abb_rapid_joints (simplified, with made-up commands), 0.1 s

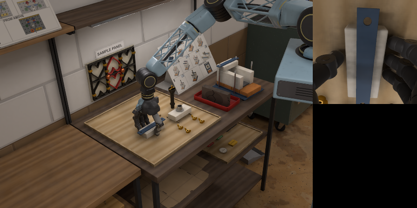R joints 34 91 51 84 -86 51 69, 758 -9 34, 0 0 -100, 94 -34 0, 66, tips 0 -46 176, 30 43 178, 0 43 178, -30 43 178. Torso joints 853. Base. Camera 59 1307 1052, 38 -77 -51, -91 -42 -5
MoveAbsJ [34.2,90.7,50.7,84.4,-86.2,50.9,68.7], v10, fine, tool0;
g_MoveTo 65.6;
Set_thumb [0.0,-46.0,175.9];
Set_index [30.3,42.8,178.0];
Set_middle [0.0,42.9,178.3];
Set_ring [-30.3,42.8,178.1];
Set_torso [853.3];
Set_base [0.0,0.0,0.0];

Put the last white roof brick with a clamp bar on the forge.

g_MoveTo 56.6;
Set_thumb [0.0,-41.0,175.9];
Set_index [30.3,37.8,178.0];
Set_middle [0.0,37.8,178.3];
Set_ring [-30.3,37.8,178.1];
